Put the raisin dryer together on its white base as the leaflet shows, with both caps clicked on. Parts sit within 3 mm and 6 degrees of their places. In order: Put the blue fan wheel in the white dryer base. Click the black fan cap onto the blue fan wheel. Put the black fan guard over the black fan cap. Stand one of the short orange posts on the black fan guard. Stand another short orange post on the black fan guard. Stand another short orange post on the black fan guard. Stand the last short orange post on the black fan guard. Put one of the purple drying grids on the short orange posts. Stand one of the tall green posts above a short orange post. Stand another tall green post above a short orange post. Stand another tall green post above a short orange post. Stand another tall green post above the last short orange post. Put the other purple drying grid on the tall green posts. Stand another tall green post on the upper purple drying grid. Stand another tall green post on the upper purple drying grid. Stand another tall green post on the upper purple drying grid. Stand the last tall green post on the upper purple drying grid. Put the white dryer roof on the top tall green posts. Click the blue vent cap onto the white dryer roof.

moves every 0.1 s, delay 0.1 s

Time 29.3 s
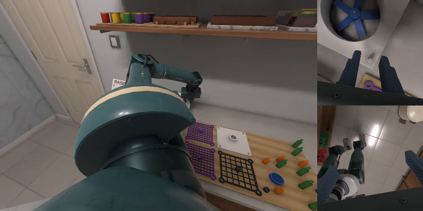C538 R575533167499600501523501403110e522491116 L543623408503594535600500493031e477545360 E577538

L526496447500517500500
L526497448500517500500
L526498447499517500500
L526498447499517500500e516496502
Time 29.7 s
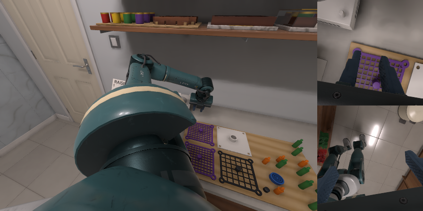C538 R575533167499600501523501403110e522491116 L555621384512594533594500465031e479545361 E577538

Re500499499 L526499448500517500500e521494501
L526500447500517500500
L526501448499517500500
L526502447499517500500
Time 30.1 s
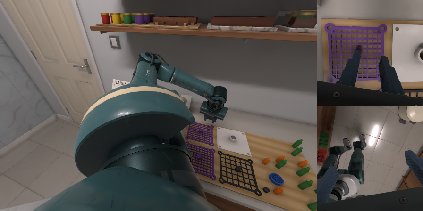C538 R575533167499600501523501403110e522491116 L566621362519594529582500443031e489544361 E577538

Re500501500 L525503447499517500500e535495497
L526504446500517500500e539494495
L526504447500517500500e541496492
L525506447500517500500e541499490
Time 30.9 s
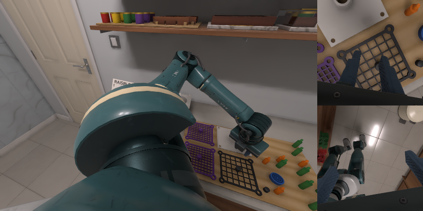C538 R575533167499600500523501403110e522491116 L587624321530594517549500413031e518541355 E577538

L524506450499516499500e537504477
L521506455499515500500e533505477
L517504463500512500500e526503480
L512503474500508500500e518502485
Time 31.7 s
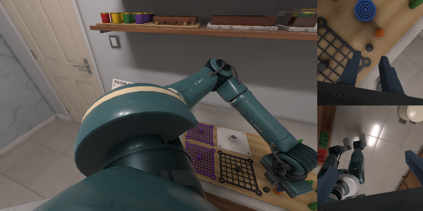C538 R575533167499600501523501403110e522491116 L601627293533594507520500402031e539544341 E577538

L503508501
L507516501
L509523502499501500500
L509525502
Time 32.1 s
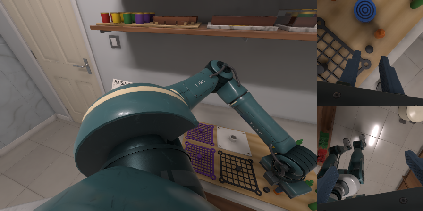C538 R575533167499600501523501403110e522491116 L603632293533594507520500402031e541547340 E577538

L506526502
L503525500
L500520501e504508495
L500515500
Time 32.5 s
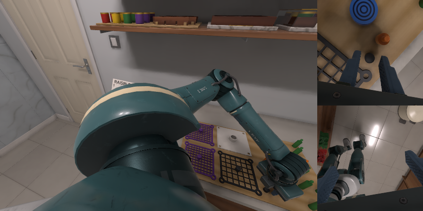C538 R575533167499600501523501403110e522491116 L605642294533594506519500402031e543553337 E577538

L500507500
hold
hold
L500500500500500500469
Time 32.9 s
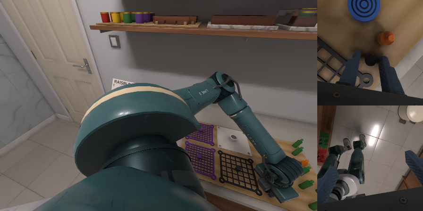C538 R575532167499600501523501403110e522491116 L604645294534594506519499402031e543553337 E577538

hold
hold
hold
L500498500
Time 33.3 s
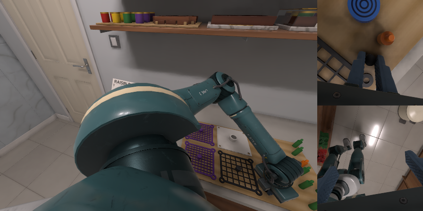C538 R575532167499600501523501403110e522491116 L604645294534594506519499402017e543553337 E577538

L500490501
L498482504
L491480517500498500500
L482482532500495500500
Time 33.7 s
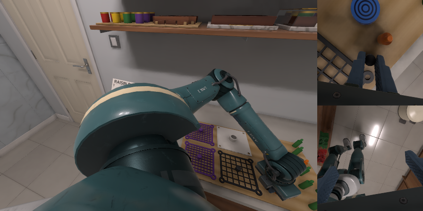C538 R575532167499600501523501403110e522491116 L603639297534594506520500402017e540550340 E577538

L477483542500494500500
L475482545500494500500e462486528
L475482546501494501500e461486525
L475482546501494500500e458489524
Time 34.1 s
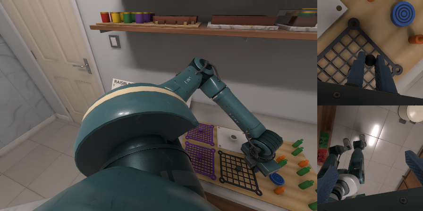C538 R575533167499600501523501403110e522491116 L593632315533594509528500404017e524545352 E577538

Re500500499 L475483545500494500500e455491520
L475483546500494500500e453494517
L475483546500494501500e452496514
L475483546500494501500e454498510
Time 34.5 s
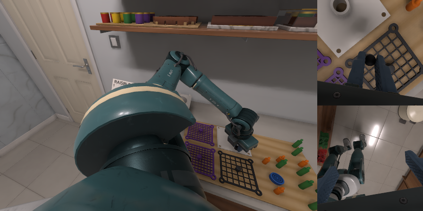C538 R575533167499600501523501403110e523491116 L583625331533594512535500406017e509542358 E577538

L474485546500494500500e453500507
L474487547500494500500
L474489548501494500500
L474491548501494500500
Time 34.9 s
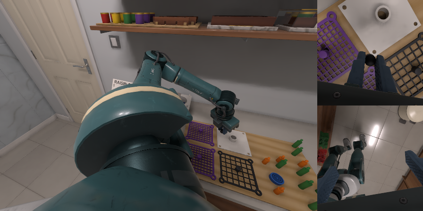C538 R575533167499600501523501403110e523491116 L571619353531594515544500410017e485543361 E577538

L474493548500494500500
L474495549500495500500
L474498548500495500500
L474500548500495500500
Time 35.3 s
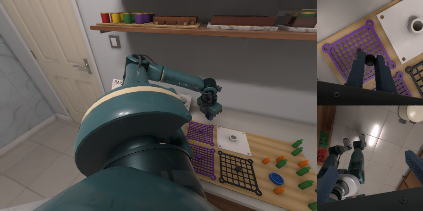C538 R575533167499600501523501403110e522491116 L561617370530594517550499413017e474545360 E577538

L474502548501495500500
L474504549501495500500e487506495
L474506548500495500500e490506497
L475507548500496500500
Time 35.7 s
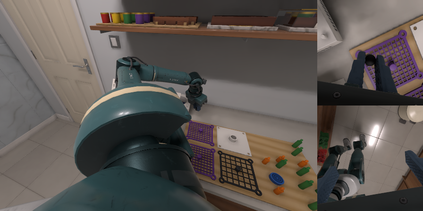C538 R575533167499600501523501403110e522491116 L548618393529594519557499418017e465548358 E577538

L474508548501496500500
L475508548501496500500
L474509548500496500500
L475509547500496500500
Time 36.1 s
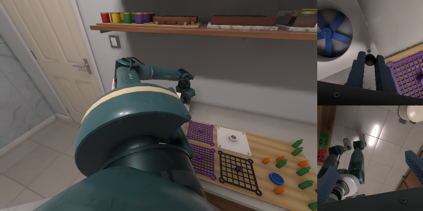C538 R575533167499600501523501403110e522491116 L537622413527594520561499421017e466547358 E577538

L476510544501496500500
L479511539501496500500
L486515526
L494517513
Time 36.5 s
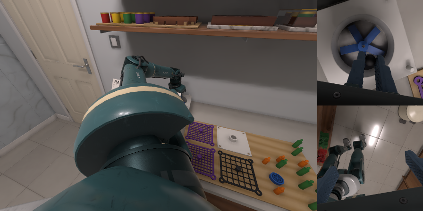C538 R575533167499600501523501403110e522491116 L528627428526594522565499424017e474546360 E577538

L498512505
hold
hold
hold
hold
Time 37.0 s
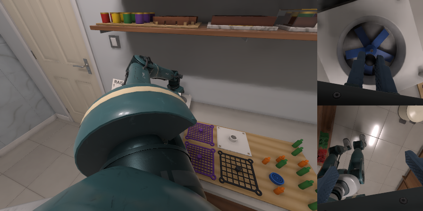C538 R575533167499600501523501403110e522491116 L528630429526594522565500424017e476546360 E577538

hold
L501500499
hold
L501500499
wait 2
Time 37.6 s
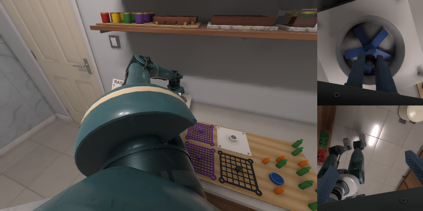C538 R575533167499600501523501403110e522491116 L528630429526594522565500424017e476546360 E577538

L506501504
L510503506
L508508505
L503511503
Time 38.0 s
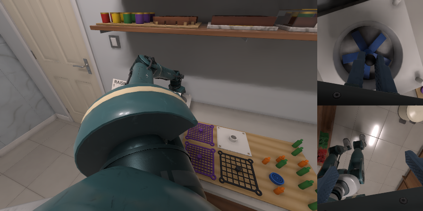C538 R575533167499600501523501403110e522491116 L531630430526594522565500424017e480546361 E577538

L500513501
L500512500e505507499
L500508499
hold
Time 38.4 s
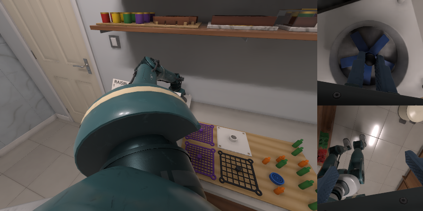C538 R575533167499600501523501403110e522491116 L531635431526594523565500424017e484548361 E577538

hold
hold
L501505499
L501509499
hold
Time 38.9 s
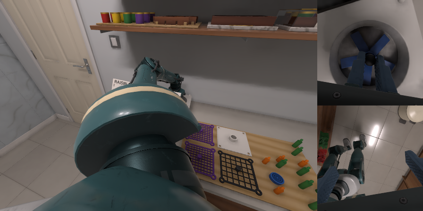C538 R575533167499600501523501403110e523491116 L531635432527594523565500424017e485549362 E577538

hold
L501503499
L500498499
L500497499
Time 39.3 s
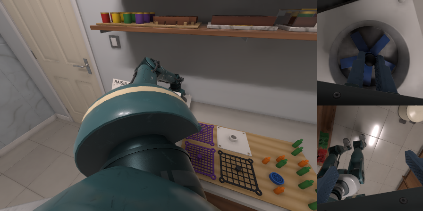C538 R575533167499600501523501403110e522491116 L531635431526594523565500424017e484549361 E577538

hold
hold
hold
L501499499
L501501499500500499514
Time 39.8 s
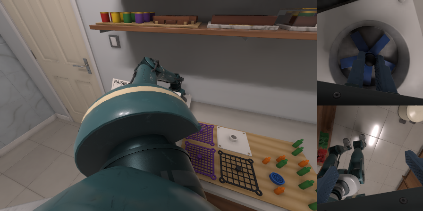C538 R575532167499600500523501403110e522491115 L531635431526594522565500424017e484549361 E577538

hold
hold
hold
L499499500
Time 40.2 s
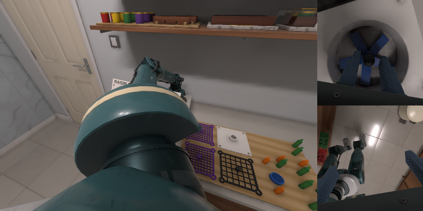C538 R575532167499600501523501403110e522491116 L531636431527594523565500424031e484549361 E577538

L499490500
L500480498
L504472491
L508469482499501501503
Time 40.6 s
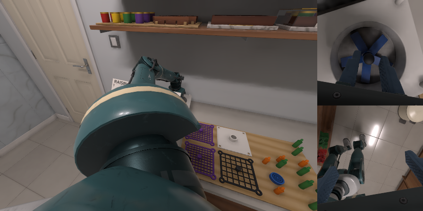C538 R575532167499600501523501403110e522491116 L531632431527594523565500424031e481547361 E577538

L513474469500502501500
L517483457500503500500
L520488451500503500500
L520490450500503500500
